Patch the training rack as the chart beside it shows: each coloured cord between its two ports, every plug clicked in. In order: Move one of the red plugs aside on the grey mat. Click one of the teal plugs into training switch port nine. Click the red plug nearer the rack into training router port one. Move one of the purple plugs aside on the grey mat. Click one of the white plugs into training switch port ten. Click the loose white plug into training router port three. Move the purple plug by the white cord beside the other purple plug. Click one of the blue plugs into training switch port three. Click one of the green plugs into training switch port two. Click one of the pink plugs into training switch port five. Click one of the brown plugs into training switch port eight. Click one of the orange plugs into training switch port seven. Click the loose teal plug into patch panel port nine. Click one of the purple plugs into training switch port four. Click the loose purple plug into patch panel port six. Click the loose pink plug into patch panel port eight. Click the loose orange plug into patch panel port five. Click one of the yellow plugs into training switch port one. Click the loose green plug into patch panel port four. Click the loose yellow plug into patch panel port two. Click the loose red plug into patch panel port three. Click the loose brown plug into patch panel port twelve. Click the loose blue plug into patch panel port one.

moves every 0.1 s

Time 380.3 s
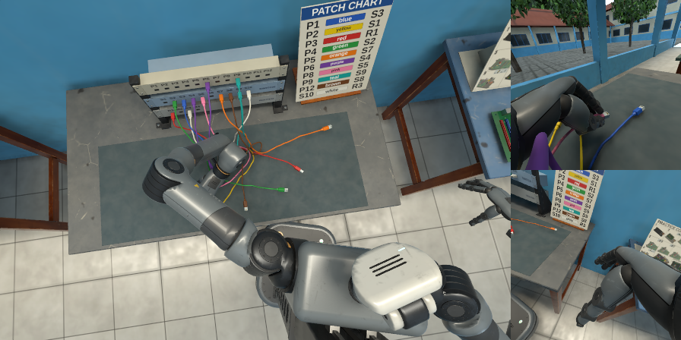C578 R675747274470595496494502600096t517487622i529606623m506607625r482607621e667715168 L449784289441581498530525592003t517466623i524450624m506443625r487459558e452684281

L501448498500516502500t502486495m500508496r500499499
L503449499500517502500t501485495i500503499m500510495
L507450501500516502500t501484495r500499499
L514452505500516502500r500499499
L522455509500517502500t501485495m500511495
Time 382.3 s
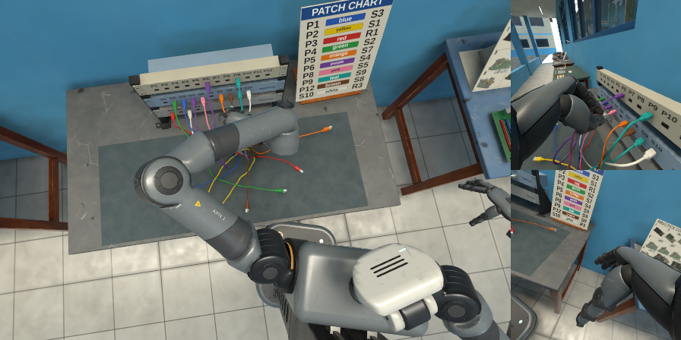C578 R675747274470595496494502600096t517487622i529606623m506607625r482607621e667715168 L488723340476577559596527504001t518465623i524451623m506443625r486457556e461649274

L487511547502516500500m500512494e485518495
L490512539501512500500
L493511530501507500500
L496508520
L498504511
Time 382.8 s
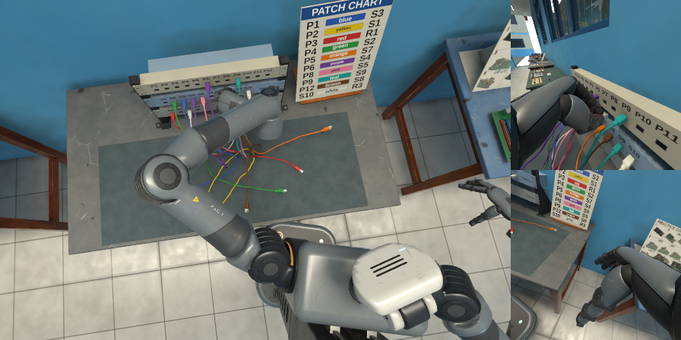C578 R675747274470595496494502600096t517487622i529606623m506607625r482607621e667715168 L485729360487577563595527487001t518465623i524451623m506443625r486457556e459654276

L498502504t499487496i500501500
Lt499490497i500500501m500510495
hold
hold
hold
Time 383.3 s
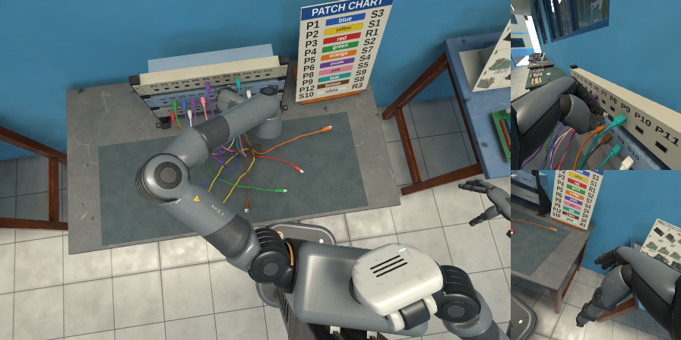C578 R675747274470595496494502600096t517487622i529606623m506607625r482607621e667715168 L484729360487576563596526487002t518465623i524451624m506443625r486457556e459655276

hold
hold
L500500500505502504500
L499500501509503507500
L499500502511504509500
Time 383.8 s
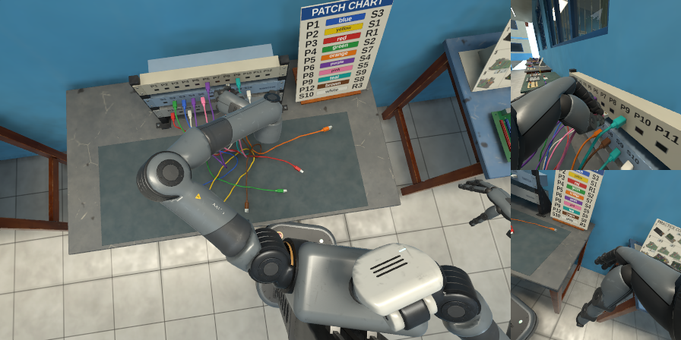C578 R675747274470595496494502600096t517487622i529606623m506607625r482607621e667715168 L484729361485570570593534487002t518465623i524451624m506443625r486457556e459655277

L500500503511504508500
L500500502509502506500
L500500501506501504500
L500501500503501502500
hold
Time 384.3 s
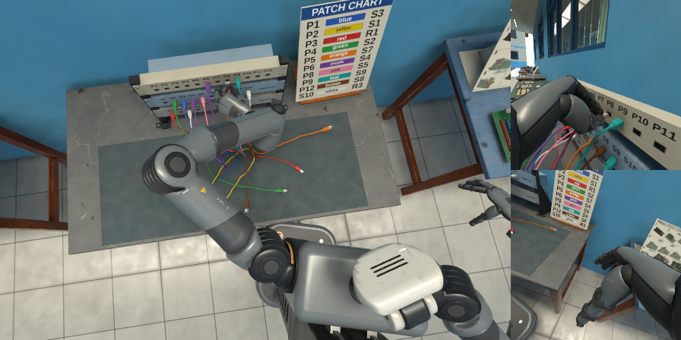C578 R675747274470595496494502600096t517487622i529606623m506607625r482607621e667715168 L484729362482559579589543487002t518465623i524451624m506443625r486457556e462656281

hold
L500499500
hold
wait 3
L500500502
L500500503500499500500
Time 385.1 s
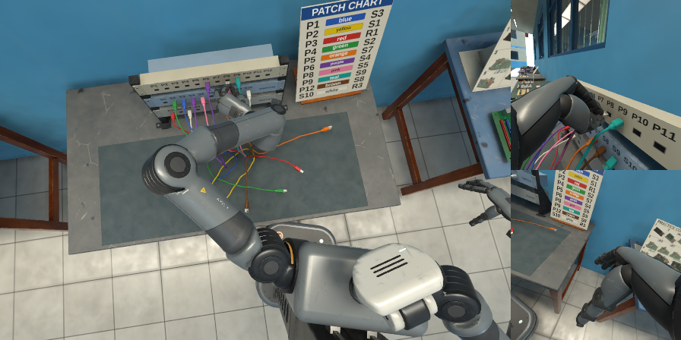C578 R675747274470595496494502600096t517487622i529606623m506607625r482607621e667715168 L484729362482559579589543488002t518465623i524451624m506443625r486457556e462656281

L500500504
L500500503
L499500503
L499500504
L499500505
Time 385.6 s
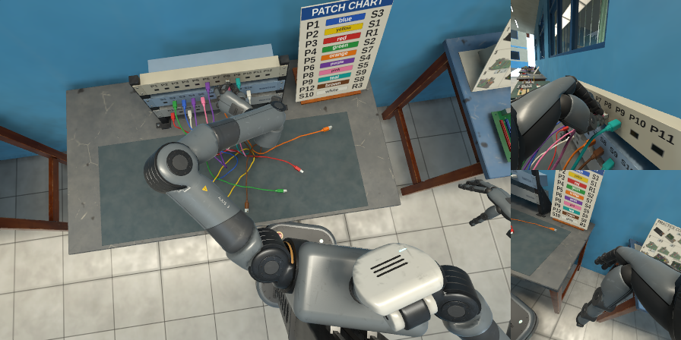C578 R675747274470595496494502600096t517487622i529606623m506607625r482607621e667715168 L484729364482559578589543488002t518465623i524451624m506443625r486457556e463656282

L499501506
L499501506t499487496i500500499m500511494
L499501507t499486495i500501499m500512494
Lt500484494m500512494
L499502504
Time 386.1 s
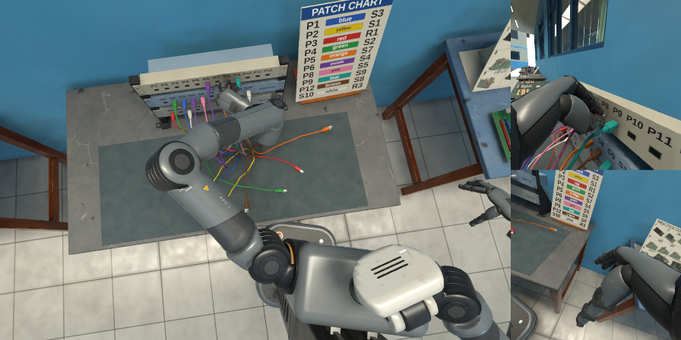C578 R676747274470595496494502600096t517487622i529606623m506607625r482607621e667715168 L484729366481559578589543488002t517466623i524451624m506444624r486457556e463656283

Lm500511494
hold
hold
Lt500492498m500506498
Lt500501500i500501500m500501500
Li500499500m500499500
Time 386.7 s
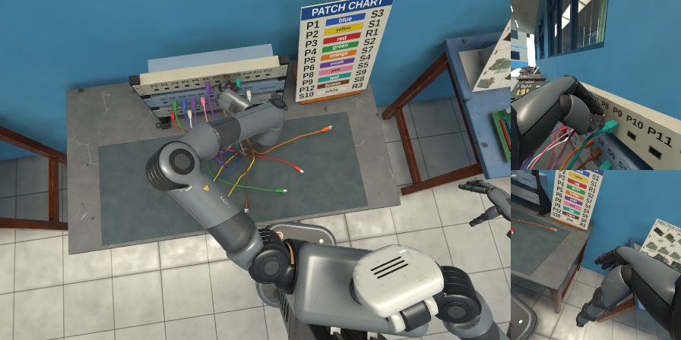C578 R676747274470595496494502600096t517487622i529606623m506607625r482607621e667715168 L484729366481559578589543488004t517467623i524451624m506443624r486457556e463656283

Lt500501500i500497500m500498500
Lt500501500i500496500m500498500
Lt500502500i500496500m500497500
Lt500507500i501487501m500493500r500501504
Lt500508500i501488501m500495500r500501505
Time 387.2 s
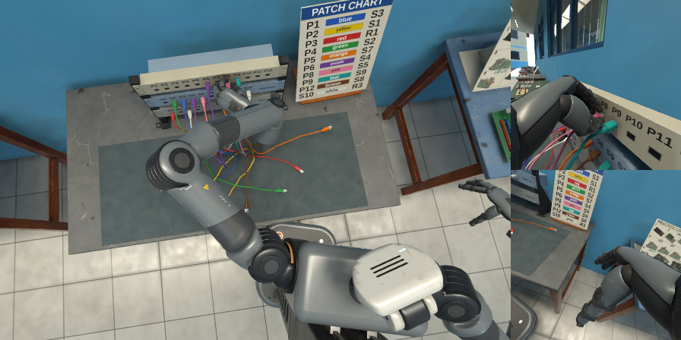C578 R675747274470595496494502600096t517487622i529606623m506607625r482607621e667715168 L483729367482559578589543488014t517469623i524443624m506437624r487458558e463656283

Lt500508500i501491501r500501505
Lt500508500i501493501r500501505
Lt500507501i501493501r500501505
Lt500507501i501492501r500501504
L502499500i501492502
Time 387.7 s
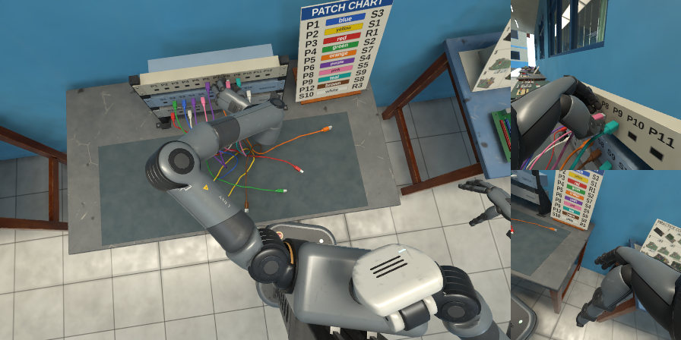C578 R675747274470595496494502600096t517487622i529606623m506607625r482607621e667715168 L483729366481559578589543488021t516474623i525437623m506435624r487460566e463657283

L502499499t501506501r500500501
L502500496504499497500i501494502
L502504492511497493500t501505501
L503507488515495490500i500501500
L504509486517495489500t500504501i500504499
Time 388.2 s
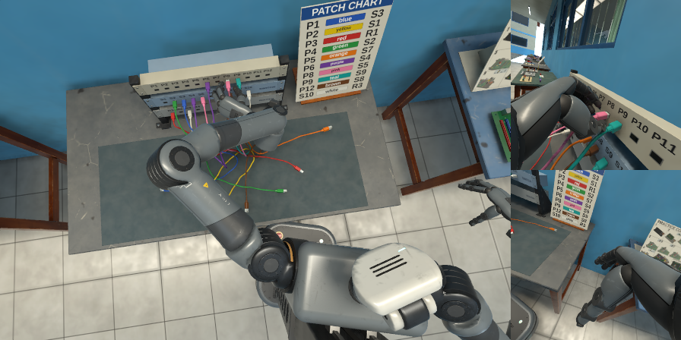C578 R675747274470595496494502600096t517487622i529606623m506607625r482607621e667715168 L484730363483548586594534500026t518476623i525431625m506435624r487460566e463659284

L504507489515496491500t499503501i500504499
L503504493509498495500t498501501
L502502497t498499501i500501500
Lt498498500i500501500
L500500499500500500500
Lt498499500
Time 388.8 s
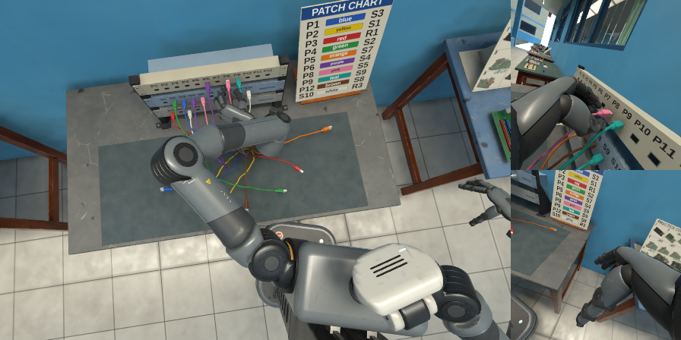C578 R676747274470595496494502600096t517487622i529606623m506607625r482607621e667715168 L485732360484539591596527506021t517473624i525435625m506435624r487460566e464662287

hold
Lt499495500i500503500m500503500
L501500498t500492499i500505500m500505500
L502499496501499500500t500492499i500505500
Lt500494500i499505500m500505500
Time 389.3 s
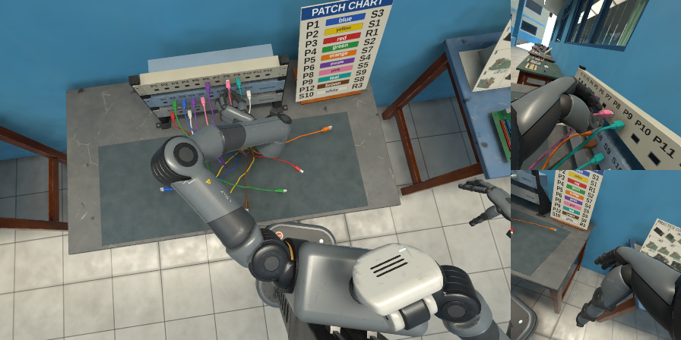C578 R675747274470595496494502600096t517487622i529606623m506607625r482607621e667715168 L485731359483538591596527507008t517464624i525440625m506440624r487460566e464662287

Lt500496500i499505500m500505500
Lt500496500i499506500m500505500
Lt500495500i499506500m500505500
L500500501t500495500i499506500m500505500
Lt500494500i500500499m500506500
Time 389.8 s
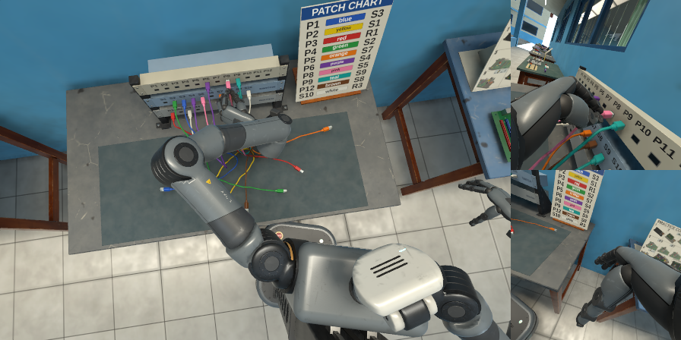C578 R675747274470595496494502600096t517487622i529606623m506607625r482607621e667715168 L485731359483538591596527507000t516461625i524447626m506445626r487460566e464662287

L500500502t501493499m500507499
L499501503t502489496i499507498m500506497
L499501505t504475490i499515496m500512493r500500498
L499500506t505470486i499517494m500515491r500500497
L499500508t504477490i499512495m500512493
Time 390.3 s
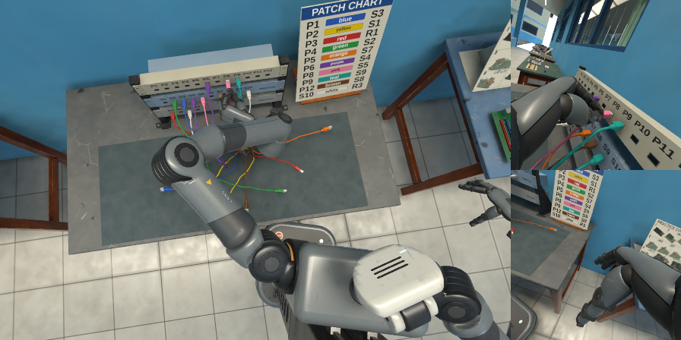C578 R676747274470595496494502600096t517487622i529606623m506607625r482607621e667715168 L485731360483538591596527507000t515457624i524450625m506448625r487460564e464662287

L498501511t504482493i499509496m500509495r500500497
L497502514t503488496i499506498m500506497
L496503517500501500500t503492497i500504498m500504498
L497503519
L499503519
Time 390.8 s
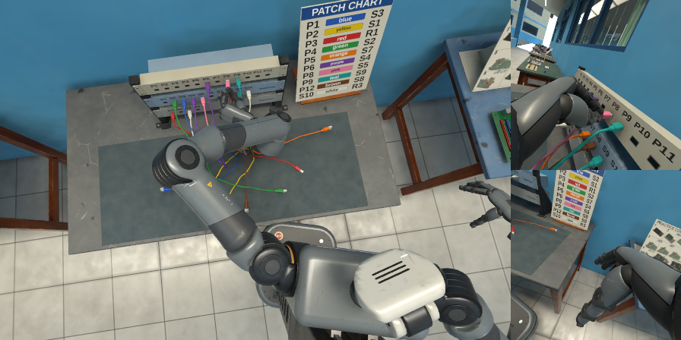C578 R676747273470595497493501600096t517487622i529606623m506607625r482607621e667715168 L485731360482538591596528507000t514458623i524449625m506448624r487460562e465662288

L501504519t503491498r500500501
L502505518
L500503512
L497502509
L497502508e501497500
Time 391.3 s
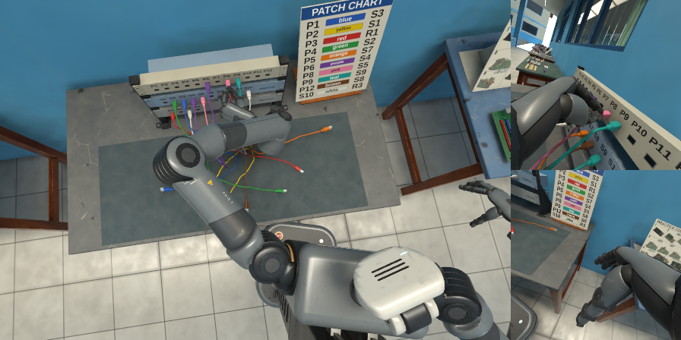C578 R676747273470595497494502600096t517487622i529606623m506607625r482607621e667715168 L485731361483538591596528507000t515457624i524448625m506448625r487459563e465662288

L497502508
hold
hold
L498502508
R499500504
Li499506498r500500501
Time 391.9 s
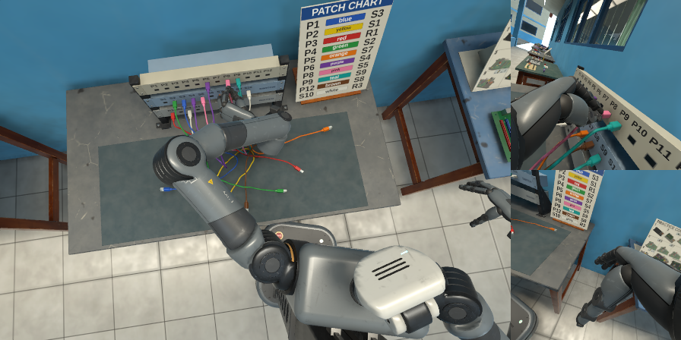C578 R676747273470595497494502600096t517487622i529606623m506607625r482607621e667715168 L485731361483538591596528506000t515457624i524448625m506448625r487459563e465661288

Lt502498499i500501500m500500499r500500502
L498502507t502508500i501490502m500492500r500500503
L498502506t502514500i501488500m500488500r500500503
L498501503t501514499i501486500m500488500
L500498496t500508500i501484500m500491500
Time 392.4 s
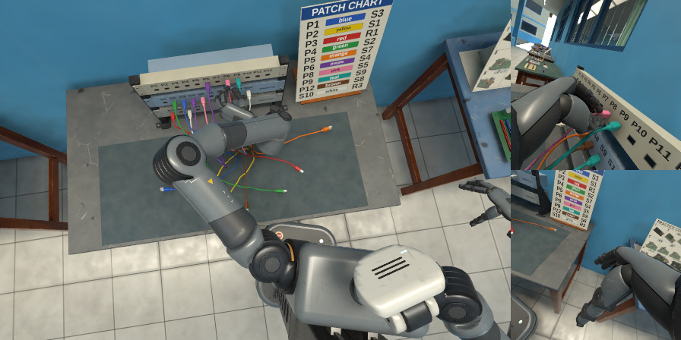C578 R676747274470595496494502600096t517487622i529606623m506607625r482607621e667715168 L485731362483538591596528506012t517468624i525442624m506437624r487460566e465661288

L502493485498498498500i501488500m500497500
R500500499 L505486473492494493500t500502500i500498499m500500501
L507480467486490488500i500503500m500501500
L506478466483488483500m500501500
R500500499 L501480468482487480500
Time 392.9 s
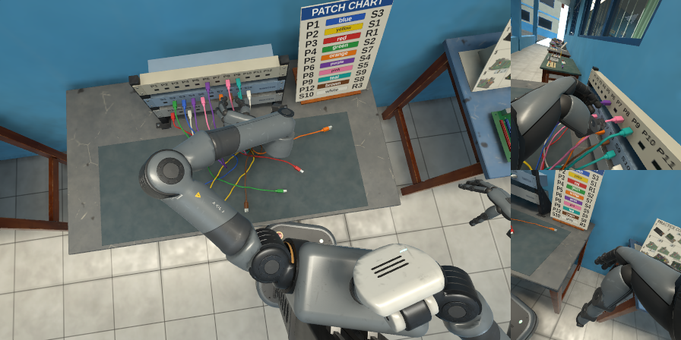C578 R676747274470595496494502600096t517487622i529606623m506607625r482607621e667715168 L487725350479553583598517514022t517472623i525433624m506434625r487460566e458657277

L494483470482486479500
L488487472483486478500t500499500
L490494473485486476500
L498500475486485475500
L512505481487485475500
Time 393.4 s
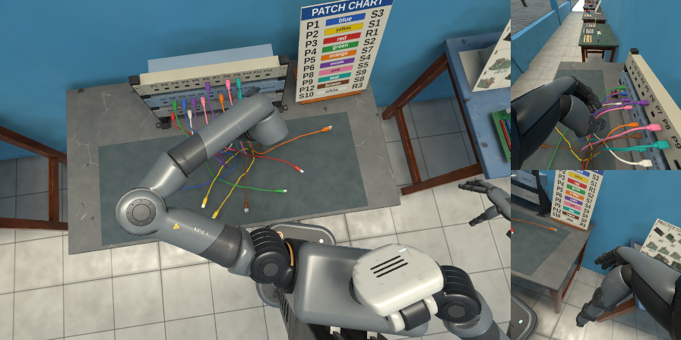C578 R675747274470595496494502600096t517487622i529606623m506607625r482607621e667715168 L484719331491583555589482542020t517471623i525435625m506435625r487460566e448660261

L525508486489486475500
L531508488491486474500
L533508488492486473500
L534509487493485473500
L536510486494484474500
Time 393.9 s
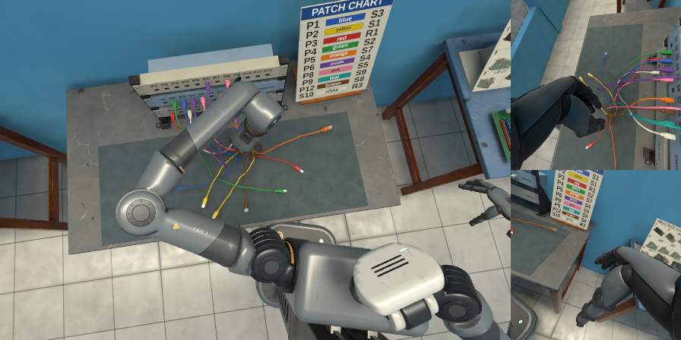C578 R676747274470595496494502600096t517487622i529606623m506607625r482607621e667715168 L501724324519589542558455568020t517471623i525435625m506435625r487460566e447661261

L542510485496481476500
L547510484497477480500e502498503
L547508484497473489500
L544505484496471496500
L539504486494471501500
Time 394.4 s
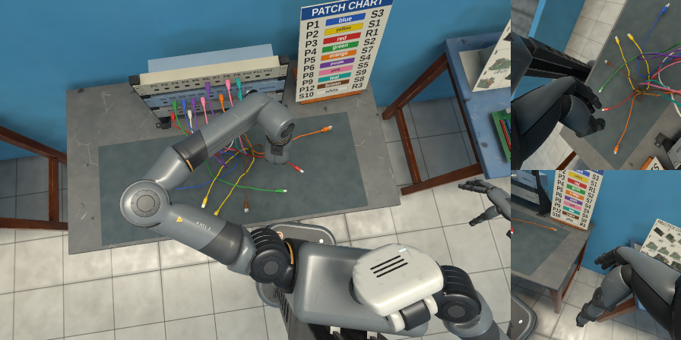C578 R675747274470595496494502600096t517487622i529606623m506607625r482607621e667715168 L525728315521585549510449585020t517471623i525435625m506435625r487460566e451659266

L534503490493471504500
L531504494493471506500e531483532
L530505496492470506500e533485530
L529507500491471504500e532490528
L527509504490471503500
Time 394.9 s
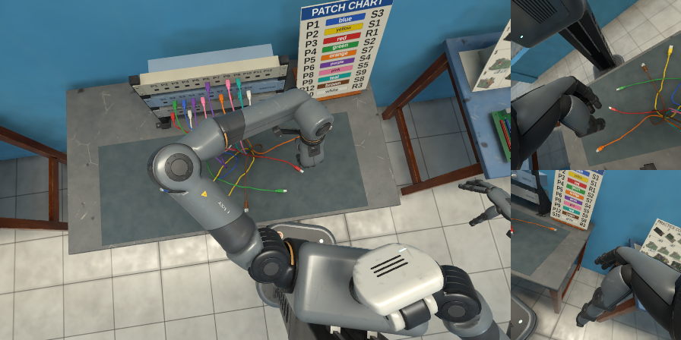C578 R676747274470595496494502600096t517487622i529606623m506607625r482607621e667715168 L540731312486591538467459585020t517471623i525435625m506435625r487460566e467651283

L524511509490471502500
L522513513490471501500
L519515517490471500500
L516516519490472499500
L514516520490471498500
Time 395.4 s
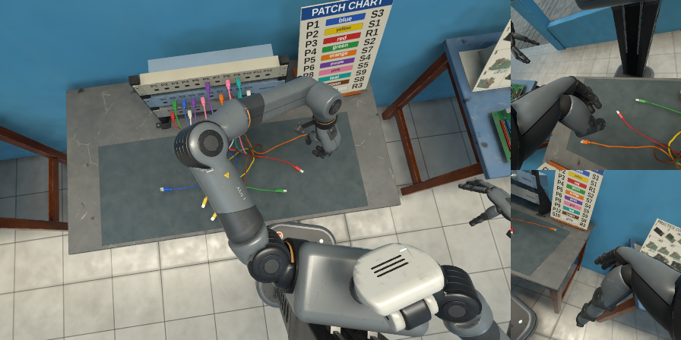C578 R676747274470595496494502600096t517487622i529606623m506607625r482607621e667715168 L551738318469595508427471562020t517471623i525435625m506435625r487460566e478655295

L513516521490471497500
L511516522490471496500
L510516521491471495500
L510517521492471494500e498515505
L510517521492471493500
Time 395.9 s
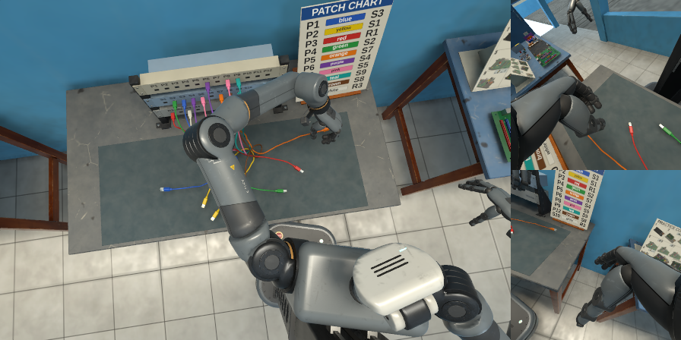C578 R675747274470595496494502600096t517487622i529606623m506607625r482607621e667715168 L559746328480595476403484518020t517471623i525435625m506435625r487460566e480663300

L510516520493471492500
L509516520494471491500
L508517519495471490500
L507518518496471490500
L506519517497471490500
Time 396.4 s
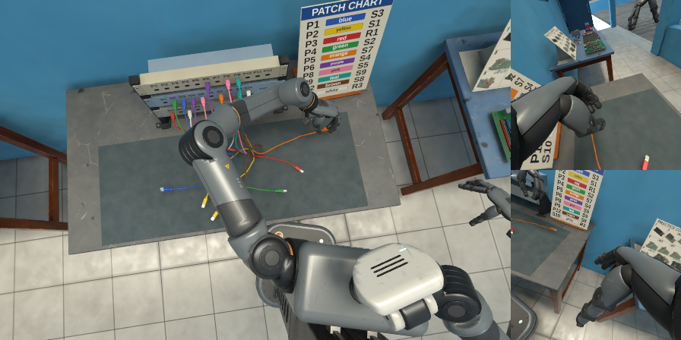C578 R675747274470595496494502600096t517487622i529606623m506607625r482607621e667715168 L566755337512592462406498466020t517471623i525435625m506435625r487460566e475673300

L505521516498470490500
L504522515499470489500
L503524513500471489500
L501526512502471489500
L500526510503471490500
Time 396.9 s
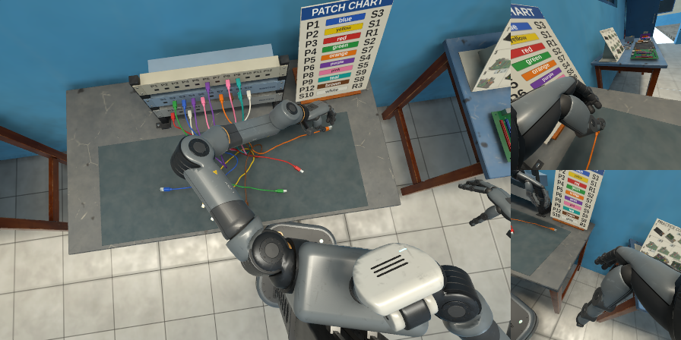C578 R676747274470595496494502600096t517487622i529606623m506607625r482607621e667715168 L570767346547585476438513422020t517471623i525435625m506435625r487460566e465691295

L498528508504470491500
L497528506505471491500
L496528505506471491500e498578462
L496528505506472492500e508570463
L497528505505479494500e513556469
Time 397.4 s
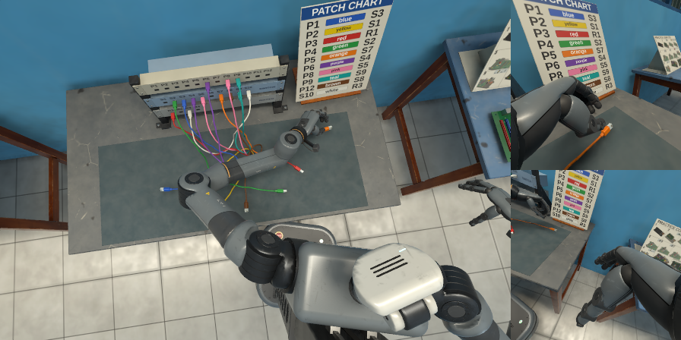C578 R675747274470595496494502600096t517487622i529606623m506607625r482607621e667715168 L571779350563577508483524404020t517471623i525435625m506435625r487460566e462727279

L497527506504487496500e515541477
L497519505502493498500
L498510502
L499504500
L500501500
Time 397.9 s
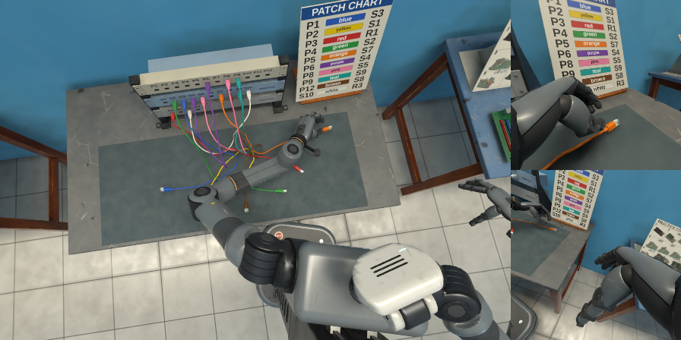C578 R675747274470595496494502600096t517487622i529606623m506607625r482607621e667715168 L570788353565573523502528404020t517471623i525435625m506435625r487460566e466739273

hold
hold
L506504501500501501500
L513508501
L518513502501502500500
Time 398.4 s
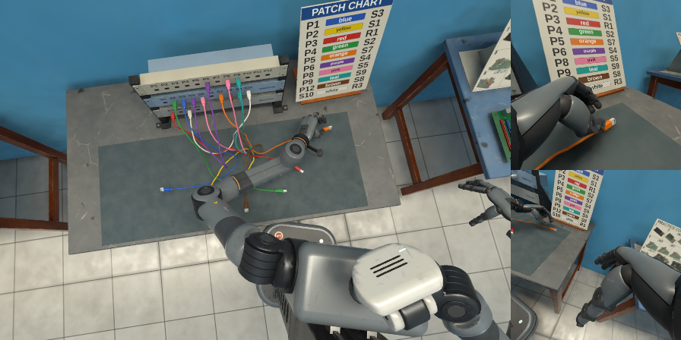C578 R675747274470595496494502600096t517487622i529606623m506607625r482607621e667715168 L573790353564573522500529404020t517471623i525435625m506435625r487460566e469740274

L518517502
L512518501500501500500
L506517500
L502513500
L500508500
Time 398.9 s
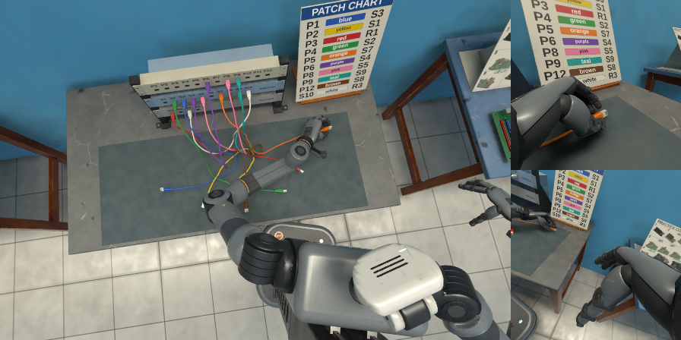C578 R675747274470595496494502600096t517487622i529606623m506607625r482607621e667715168 L579798354565573522499529404019t518470623i525435625m506435625r487460566e477747272

hold
Lt498502501
hold
L500504501t497504501
Lt498501501i500502500m500503500
Lt498498500i500505500m500505500
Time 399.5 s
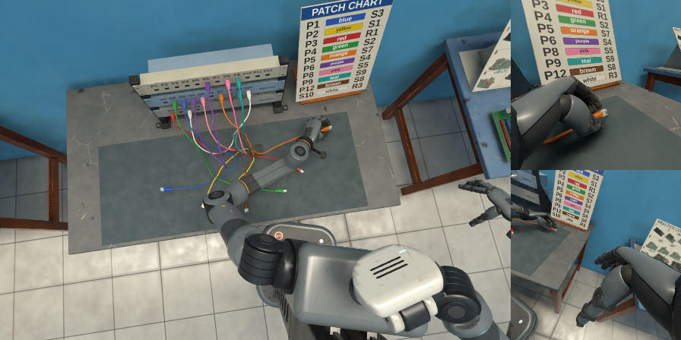C578 R675747274470595496494502600096t517487622i529606623m506607625r482607621e667715168 L578798353565573521499529404017t518469623i525436625m506436625r487460566e477748271

L500504502t498497500m500505500
L500504502t498497500i500505500m500505500
Lt498497500i500505500m500505500
Lt498499500i500505500m500505500
Lt498502500i499505500m500501500
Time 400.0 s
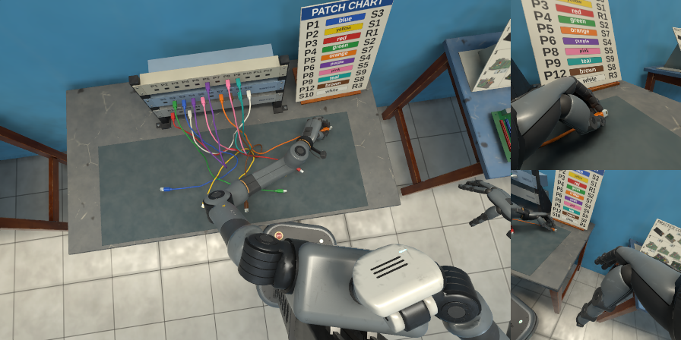C578 R675747274470595496494502600096t517487622i529606623m506607625r482607621e667715168 L579799354565573522499529404009t519467624i524443625m506442625r487460566e477748271

Lt498497499i500502499m500502499
Lt499490497i500503498m500505497r500500498
Lt499489497r500500497
Li500504499m500506498
Lt500490497m500506498r500500497
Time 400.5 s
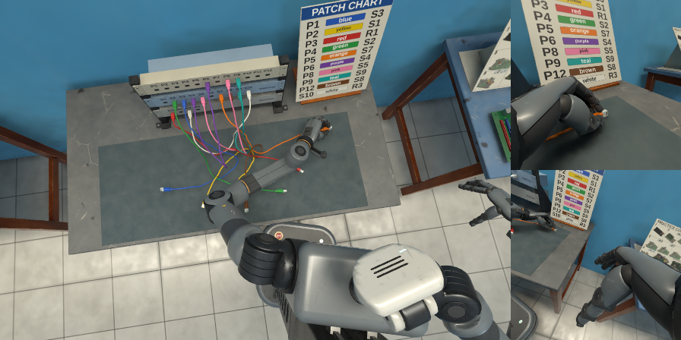C578 R676747274470595496494502600096t517487622i529606623m506607625r482607621e667715168 L579799354565573522499530404006t518465623i524444624m506442625r487460564e477748271

Lt501490497i500505498m500507497r500500497
Lt501488496i500506498r500500497
hold
Lt501486496i499507498m500508497r500499498
hold
Lt502485495i499507497m500509496r500499498
hold
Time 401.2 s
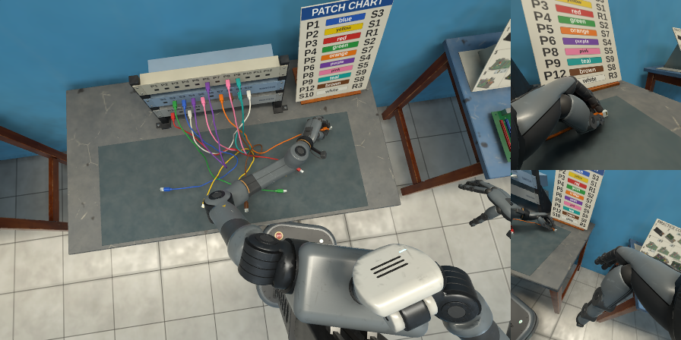C578 R675747274470595496494502600096t517487622i529606623m506607625r482607621e667715168 L579799354565573522499530405005t518464623i524444625m506442625r487458559e477748271

Lr500499498
hold
L499502500e499497503
L499493500e494491507
L498481499499499500500e488485511
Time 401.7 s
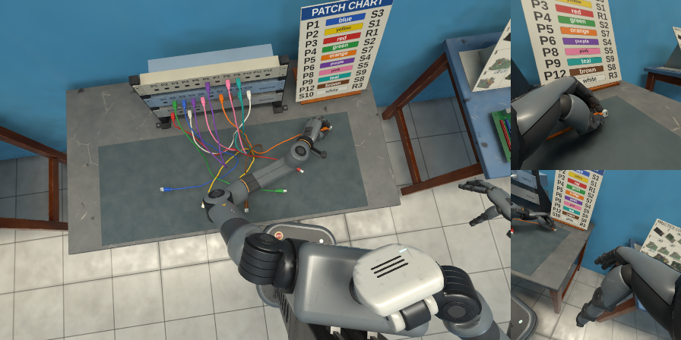C578 R676747274470595496494502600096t517487622i529606623m506607625r482607621e667715168 L579799354565573522499530404005t518464623i524444624m506442624r486457557e476746272

L495465497497496499500t501488496m500508497r500500499e481476514
L489456493493492498500t501490497i500506498m500507498e476470514
L483453489491489497500m500507497e473468508
L478453486489488496500t502488496i499507498e473470502
L475454487489487496500t502486495i499507497m500508496e475471499
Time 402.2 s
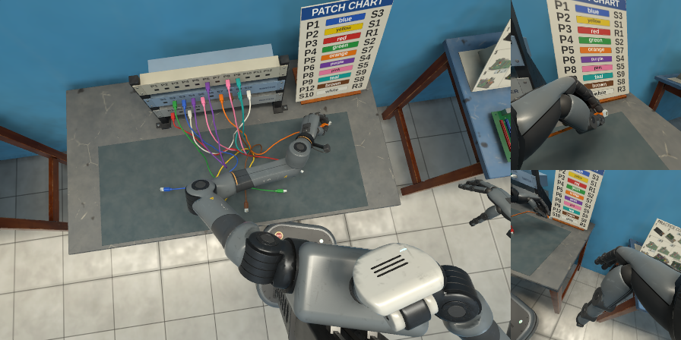C578 R676747274470595496494502600096t517487622i529606623m506607625r482607621e667715168 L573778351565573522512519403005t518465623i524444624m506443625r486457556e463732277

L475454490490487495500t502485495i499508497e477471498
L475452494490487495500m500508496e480470498
L475451496490487494500e482469498
L475452497490487493500e483469496
L474452498491486493500e484468495
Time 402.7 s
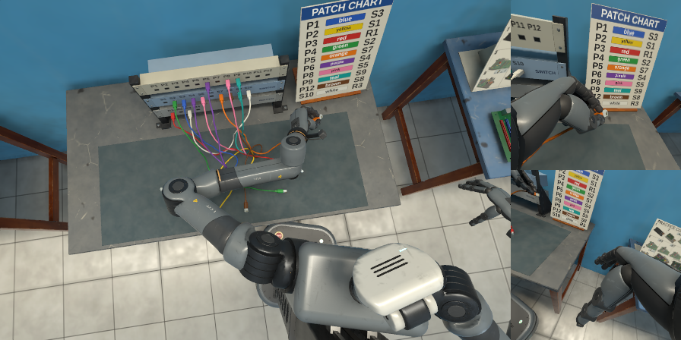C578 R676747274470595496494502600096t517487622i529606623m506607625r482607621e667715168 L559753347566571524537497407004t519464623i524444624m506443625r486458556e452716275

L471454499492487493500e484465491
L468458498492488493500e482461485
L469470498493490494500
L473482498495492495500e487477480
L476488498496493495500t501488496i499506498m500507497e491509478
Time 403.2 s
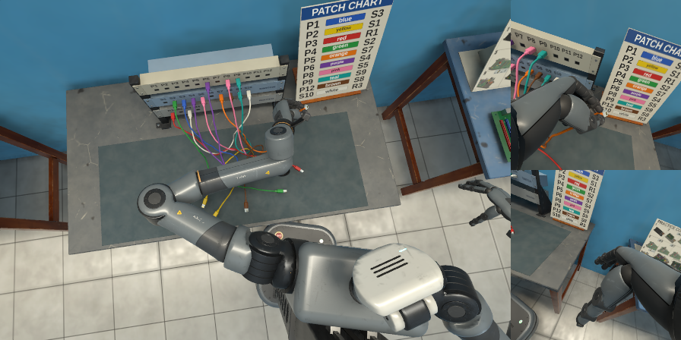C578 R675747274470595496494502600096t517487622i529606623m506607625r482607621e667715168 L542732346569566529555478420004t519464623i524444624m506443625r486458556e444698267

L476490497496494495500t501490497i500505498m500506498e500553476
L471494497496493495500t501488496i500506497m500507497e515588473
L465498497496491495500t501487495i499507497e531596472
L465500496495490495500t501485495i499507497m500509496e544586477
L468500495495490494500t501486495e559577485
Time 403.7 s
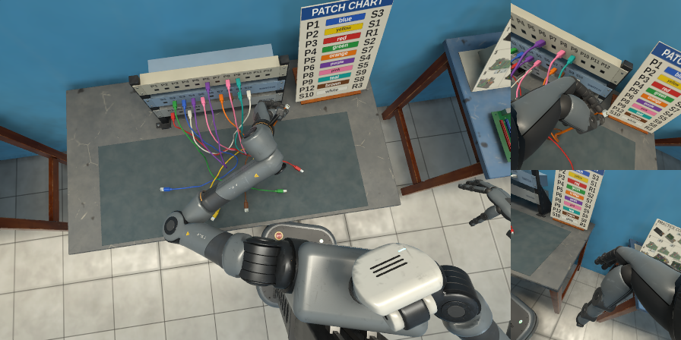C578 R675747274470595496494502600096t517487622i529606623m506607625r482607621e667715168 L525728344571561534563466430004t519464623i524444624m506443625r486457556e454737253

L473499495496491494500e568563492
L474499494496491494500e566546498
L472497493496491494500e563532504
L462494491495488491500e568523512
L454493489494484487500e557513516
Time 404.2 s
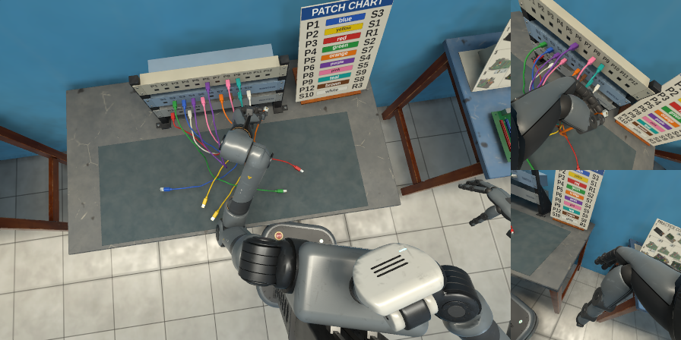C578 R675747274470595496494502600096t517487622i529606623m506607625r482607621e667715168 L508725341572554544569452445004t519464623i524444624m506443625r486457556e489761253

L451495489494482486500e518503508
L448496492495482486500e483497497
L446497498497482485500t500489496i499506498m500508496e469494490
L446498503498482485500t500490497m500507496e467493487
L448501508499483486500t500489496m500508496e467491485
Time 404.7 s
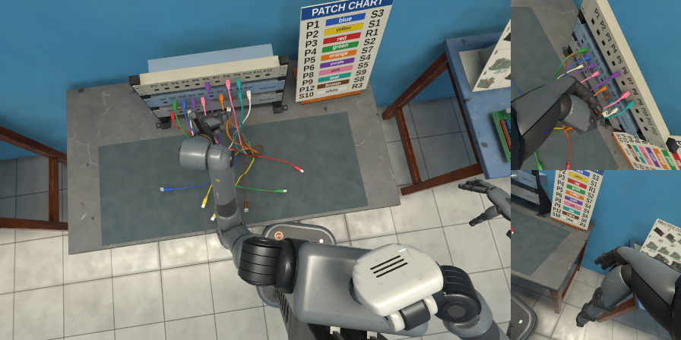C578 R675747274470595496494502600096t517487622i529606623m506607625r482607621e667715168 L483723339569539561566432470004t519464623i524444624m506443625r486457556e484760251

L452505514500484487500t501487495i499507497e471491486
L459510522501486488500t501486495m500509495e485494496
L468514529502488490500e498497508
L480514530501492494500
L491512527500495497500
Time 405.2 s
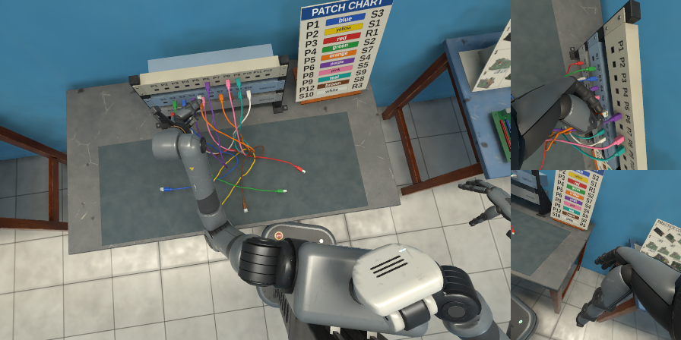C578 R675747274470595496494502600096t517487622i529606623m506607625r482607621e667715168 L460728350558525577555418485004t519464623i524444624m506443625r486457556e477757251

L498507518
L500504509
Lt500491497i500505498m500507497
hold
hold
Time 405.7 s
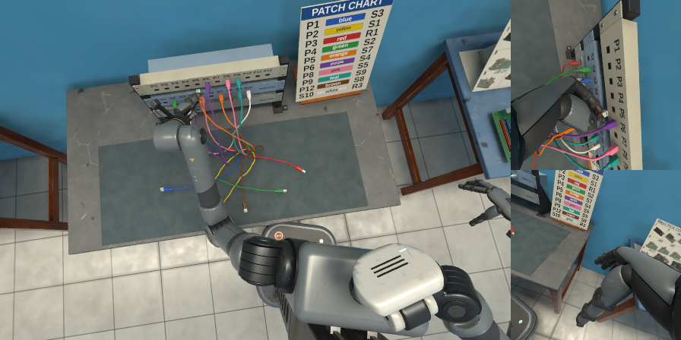C578 R676747274470595496494502600096t517487622i529606623m506607625r482607621e667715168 L459730357556524579554417486004t519464623i524444624m506443625r486457556e477756253

hold
hold
hold
hold
L498499506498503497500
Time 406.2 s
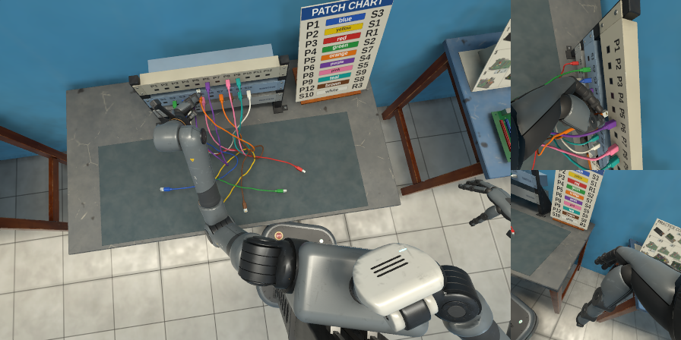C578 R675747274470595496494502600096t517487622i529606623m506607625r482607621e667715168 L459730357556524579554417486004t518464623i524445624m506443625r486457556e477756253

L496498511496506494500
L495498510496505495500t501490497
L496499506497503497500i500504499
L499499502499502499500
hold
